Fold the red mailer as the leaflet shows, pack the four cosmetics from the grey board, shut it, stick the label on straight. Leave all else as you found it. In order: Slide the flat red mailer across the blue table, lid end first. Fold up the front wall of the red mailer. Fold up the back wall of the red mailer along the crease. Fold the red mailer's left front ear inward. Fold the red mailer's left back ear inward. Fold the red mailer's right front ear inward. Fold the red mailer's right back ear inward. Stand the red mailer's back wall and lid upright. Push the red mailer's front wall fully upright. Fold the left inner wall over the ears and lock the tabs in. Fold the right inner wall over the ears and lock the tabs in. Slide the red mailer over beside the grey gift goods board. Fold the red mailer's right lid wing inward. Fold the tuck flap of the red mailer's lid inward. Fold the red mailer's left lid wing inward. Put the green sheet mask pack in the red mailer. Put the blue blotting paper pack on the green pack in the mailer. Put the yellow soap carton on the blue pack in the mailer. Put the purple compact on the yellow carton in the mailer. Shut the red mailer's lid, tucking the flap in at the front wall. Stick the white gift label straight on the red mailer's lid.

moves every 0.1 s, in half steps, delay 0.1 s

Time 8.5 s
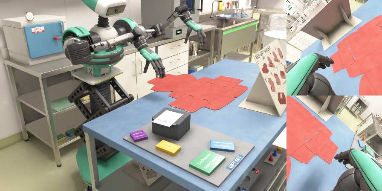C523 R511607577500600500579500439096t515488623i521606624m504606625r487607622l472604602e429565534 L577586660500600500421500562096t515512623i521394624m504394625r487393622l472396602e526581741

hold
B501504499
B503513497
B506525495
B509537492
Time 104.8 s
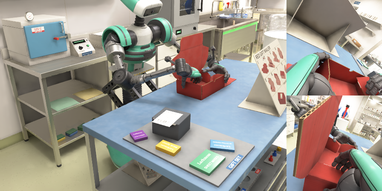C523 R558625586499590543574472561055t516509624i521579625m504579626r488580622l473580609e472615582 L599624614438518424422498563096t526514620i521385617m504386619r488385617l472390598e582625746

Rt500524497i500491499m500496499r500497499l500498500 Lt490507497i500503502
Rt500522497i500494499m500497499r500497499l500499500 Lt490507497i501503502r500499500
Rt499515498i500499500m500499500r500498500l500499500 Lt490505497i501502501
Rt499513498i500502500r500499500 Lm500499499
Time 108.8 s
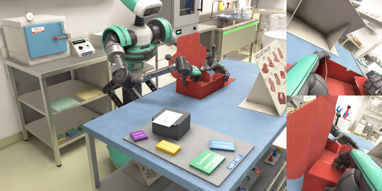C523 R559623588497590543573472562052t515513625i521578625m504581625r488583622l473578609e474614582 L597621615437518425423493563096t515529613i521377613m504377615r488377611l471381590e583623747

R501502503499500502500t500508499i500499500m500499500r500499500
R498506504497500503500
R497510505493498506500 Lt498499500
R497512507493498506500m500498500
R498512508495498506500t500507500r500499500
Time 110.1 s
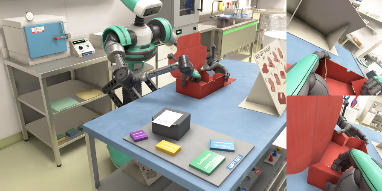C523 R556628588484593533573488568033t516524624i521569624m504574625r488579622l473574609e475613581 L597621615437518425423493563096t515530612i522379614m504378615r488379613l472383592e583623747

R499514502497498505500t499515497i500494499m500494499r500497500l500497500 Lr500503501
R498516504499496506500t499516496i500494499m500495499l499497500 Li499503502r500503501
R499516502499496506500t499516496i500494499m500496499r500497500l499497500 Lt499498502
R497518501497498507500t499516496i500493499m500495499r500497499l500497500 Lr500502501
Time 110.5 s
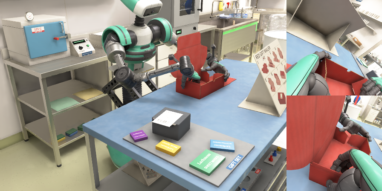C523 R555630588480593532572492569023t517529623i521565624m504568624r488576622l473570609e476612581 L598621615437518425423494563096t516525614i522380615m504380616r488381614l472387595e583623747

R497520503497498507500t499516495i500492498r500497499 Li499502501m500499500r500496497l499494495
R495520502497496505500t499517495i500492498m500495499r500497500l500498500 Li498501500m500499499
R496522500497496505500t499518495i500491498r500498500 Lt499502499i498500500m500498499
R496522500498498508500m501496500r500498500
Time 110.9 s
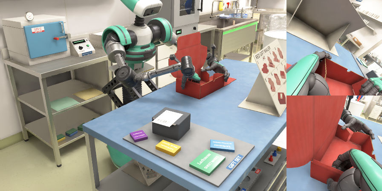C523 R554631588476592529571496571017t517532622i521563623m504565623r488573621l473567609e477612581 L598621615437518425423494563096t516523617i523380615m504380616r488379613l471382591e583623747

R494522499t498517494i499490497m501496499r500497500l500498500 Li499504503m500503503r500501500l501509508
R494522499t498518494i499489497m500495499l500497500 Lt499502499i499504503r500501500
R494520499t498518493i499488496m500495499r500497500 Lt499503498i499500499m500499499r500499499l500499498
R496516498
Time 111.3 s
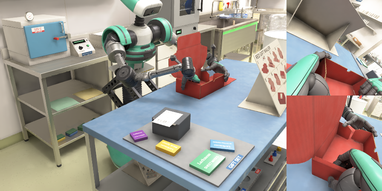C523 R553633587473592529570499571010t516537621i521561623m505562623r488570621l472565609e477612581 L597621615437518425423494563096t516525616i523380615m504381618r488378612l472387596e583623747

R496516498t499518493i500487496m500495499r500497500l500498500
R497516501t499518493i500486495m500495499r500497500 Li498502501m500500501l499498499
Rt499519493i500485495m500494499r500497499 Lt499500500i498505504m500504504l500507505
Rt499520491i499484494m500494498r500497499l500499500
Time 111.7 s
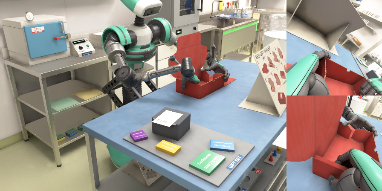C523 R553633587473592529570499571006t516539621i521559623m504560623r488567621l472563609e477612581 L597622615437518425423493563096t517527615i523378613m504378615r488377611l472384593e583623747

Rt499522491r500497499l500499500 Lt499502499i498499499m500498498l500497497
Rt500523490i499483494m500493498r500498500l500498500 Ll499492493
hold
R499512502499500502500t499513495i499491497m500497499l500499500 Lt499499500i499505504m500504503l500507506
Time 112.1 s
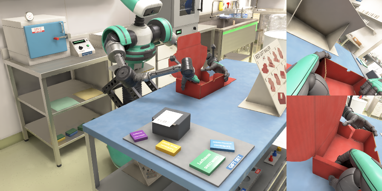C523 R553633587473592529570499571004t516540621i521558623m504559623r488564620l473561609e477612581 L597621615437518425423494563096t516528614i522378614m504379616r488377611l472384593e583623747

R500508504499502502500t500501499i499499499m500500499r500501500l500501500 Li499505504
R498506510499504502500t500499500i499501500m500501500l500502500
R491506514r500499500e481506498 Lt498502499i498499499m500496497l500493494
R487508514r500498500e478506496 Li498498498
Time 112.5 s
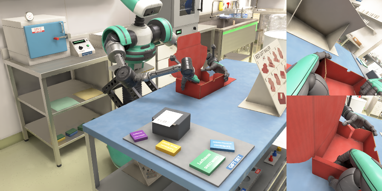C523 R553633587473592529571499570006t517538622i521559623m504559623r488564620l473561609e476612581 L597621615437518425423493563096t517527614i523380616m504382618r488377611l471389597e583623747

R484510515t500503499i500499499 Lt499500500i498500499m500498498l500495496
R488508512t500504499m500499499 Lt499498501i499504503m500504503l501507506
Ri499498499
Rt500505498
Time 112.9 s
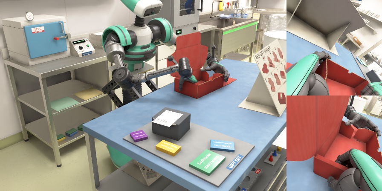C523 R550634590473592528572500570009t517536622i522560623m504560623r488562620l473562609e472613581 L597622615436518425423493564096t517528614i521380615m504379616r488377611l472384593e583623747

Rt499499501i499503501m500503501r500501501l500499500
Rt500511497i500497500m500499501r500498501
Rt502524491i500489497m501495499
Rt503530486i500484494m501491497
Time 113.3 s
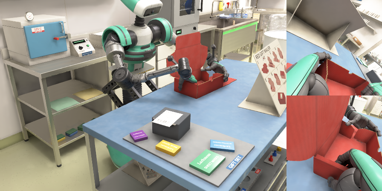C523 R550634590473592529572500570011t516536622i521562624m504562624r488563621l473562609e472614581 L597622615436518425423493563096t517528614i522380616m504383619r488377611l472390599e583623747

Rt503529486i499484494m501491497r500498500 L498500499500500500500
Rm500492497r500497500l500498500
Ri499484494m500492497
R502500501502502501500l500498500
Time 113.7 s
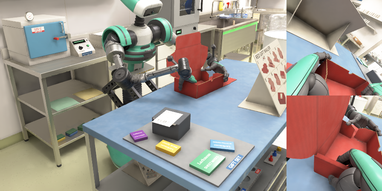C523 R550634590472592528572500570003t517540622i521559624m505559624r488560621l473561609e472614581 L597622615437518425423493563096t516527614i522380616m504383619r488377611l472390599e583623747

R502500501504502502500r500496498
R502500501508500506500
R502500501513500510500
R502502501514502513500
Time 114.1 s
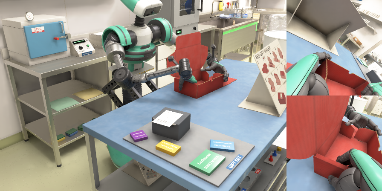C523 R550634590470590531571500570003t517540622i522558624m504558624r488557621l473559609e473613581 L597622615437518425423493563096t517527614i522380616m504383619r488377611l472390599e583623747

R501504503516502514500t503529485r500499500
hold
R499510502511502510500
hold
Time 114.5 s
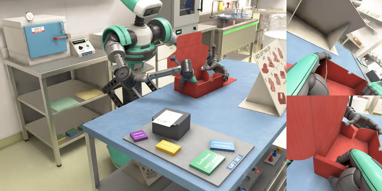C523 R550633590467588534571500570003t516539623i521558624m504557624r488557621l473559609e476612581 L597621615436518425423493563096t518526615i522379616m504383619r488377611l472390599e583623747

hold
R499518502
R499526502t504525488i499489495m500495498
R499532502t502521490i499491496m500497498r500498500
R499538502t502518492i499493497m500497499
R498540499t501517493i499494497m500498499r500499500
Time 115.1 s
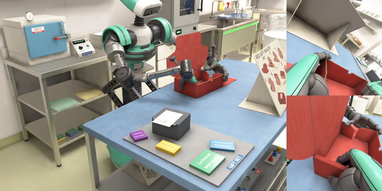C523 R550634590468589533571499570004t516538623i521557624m504557624r488557621l472559609e475613581 L597621615437519425423493563096t516526615i522379616m504383619r488377611l472390599e583623747

R498540499t501515494i499495498r500499500
R498540499t500514495m500499500 Li499503501
Ri500496498
Rt500513496i500496499
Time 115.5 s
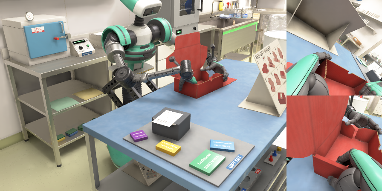C523 R550635590469589532571499571004t517538622i520558624m504557624r487556621l472559609e475613582 L597621616437518425423493563096t516526615i522380616m504383619r488377611l472390599e583623747

hold
hold
Rt499513496
Ri500497499
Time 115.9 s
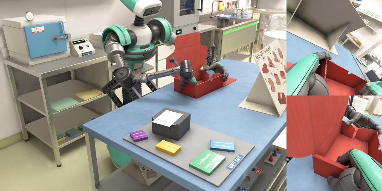C523 R550635590469589532571499571005t517537623i520558624m504557624r487556621l472559609e475613582 L597621616437518425423493563096t516526615i522381616m504383619r488377611l472390599e583624747

hold
hold
R498520499t500516494i500495498 L527490508r500499500l499500500
R498506499t501522490i500492496m500497498r500498499 L552478522501502498500t499503499i499499499m500497498r500499499l499496497
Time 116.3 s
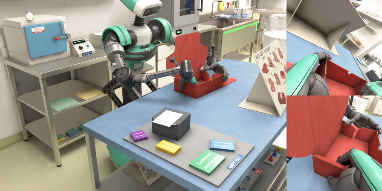C523 R550635590469589532571499571005t517537623i521558624m504557624r487556621l472559609e475613582 L597621616437518425423493563096t516526615i522381616m504383619r488377611l472390599e583623747

R503504493514500513500t501522490i500491496 L566478533497510483500t499505497i500495496m500494495r500498498l499493494
R506506487512494512500t501522490i500488496m501493498r501496499l500498500e529478500 L565482541492520465500t500505497i500493495m500492494r500498498l499489490
R510510483511492510500i499487496m501493498e535470501 L553486542488534446500
R514512480509490509500e540470503 L544486538484542431500i500497498l499494494
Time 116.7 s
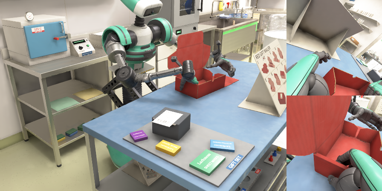C523 R551634590466588534570499571004t517540622i521559624m504558624r487557621l473559609e478611581 L607618621434523428426501567096t515529613i521379615m504379616r488375609l472386596e583623747

R516512481507490508500 L539488536482546424500t500501499
R513512482505492509500t500517493i500490496m500495498r500497499 L533492533484544429500l499498498
R507504490504498506500t500506498i500497499m500498499r500499500 L521494521491528454500
R502494496502504505500t500499500i500501500m500501500r500501500l500501500
